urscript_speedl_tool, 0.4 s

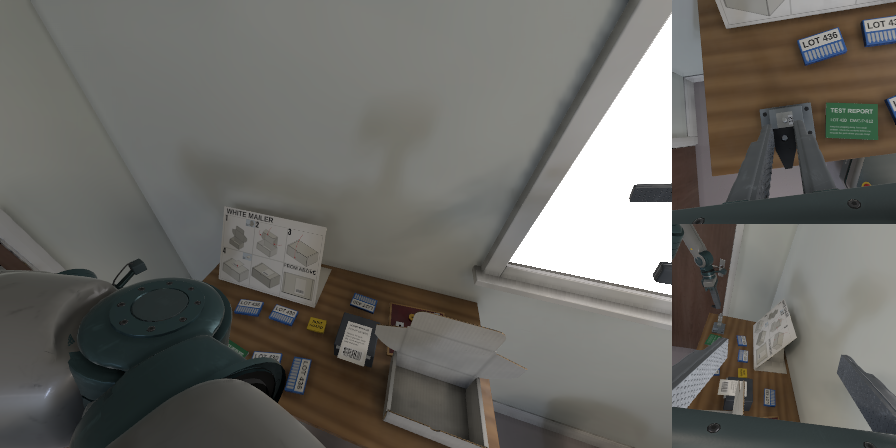R 387 181 221, -79 33 52, 49 -19 85, 128. L -456 615 359, 11 93 35, 95 0 -31, 24. Base. Camera 781, 0 62 78, 100 0 0

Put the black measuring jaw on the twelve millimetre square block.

speedl(in_tool([0.000, 0.000, 0.000, 0.00, 0.00, 0.00]), a=5) # right
rq_move(0) # right
speedl(in_tool([0.032, 0.001, 0.059, 0.00, 0.00, 0.00]), a=5) # left
rq_move(255) # left
set_base([0.000, 0.000, 0.000])
